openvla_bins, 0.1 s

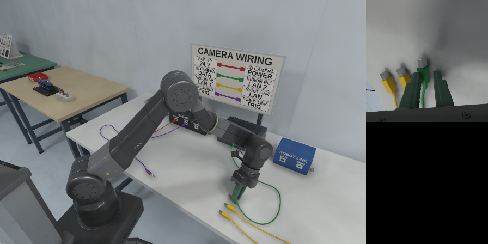R 212 297 829, -29 90 33, 78 2 63, 18. Base. Camera 727, -2 -84 -54

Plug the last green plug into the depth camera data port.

127 129 127 128 128 128 41 128 128 128
